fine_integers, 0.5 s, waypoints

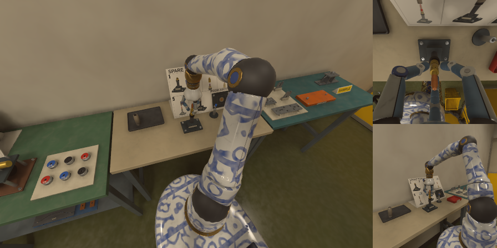R 479 -191 144, 0 -1 -100, -69 -72 1, 27, tips 0 -21 146, 18 11 147, -18 11 146. Base. Camera 7 112 679, 56 -32 -76, -49 -87 0
47890,-19132,14371,29077,-11644,18,2664,0,-2119,14644,1846,1081,14651,-1829,1106,14628,0,0,0

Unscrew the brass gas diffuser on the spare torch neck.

47924,-19016,14479,25270,-18517,67,2670,0,-2126,14643,1835,1079,14655,-1839,1108,14624,13,-5,1
